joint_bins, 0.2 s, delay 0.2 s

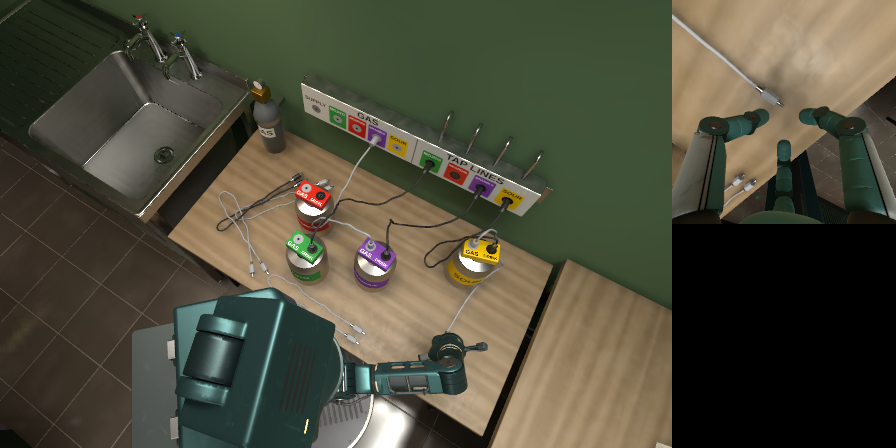R joints 11 3 107 36 -91 120, 425 -1 85, 0 -1 -100, -56 -83 0, 42, tips 0 -29 153, 26 15 153, -26 15 152. Torso joints 728. Base. Camera 139 -58 1293, 6 40 -91, 98 -21 -2

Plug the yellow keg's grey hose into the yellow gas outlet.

122 124 132 129 128 128 73 128 128 128 128 128 128 128 128 128 128 133 128 123
